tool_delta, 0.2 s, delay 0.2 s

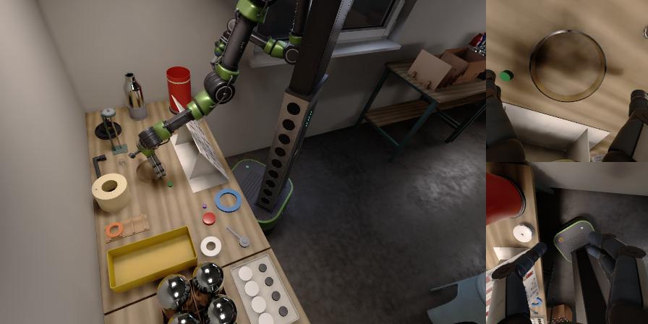R -43 777 1410, 0 100 0, 83 0 55, 63, tips 0 -41 146, 12 40 147, -12 40 147. L -342 981 824, 0 100 0, -69 0 72, 126, tips 0 101 128, 12 -100 131, -12 -100 131. Base. Camera 1041, 8 74 67, 99 -11 0

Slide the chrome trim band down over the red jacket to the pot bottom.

R500500500500500500501t500500500i500501500m500500500 L501502508500501500500t500487509i500511507m500511507 B500500500
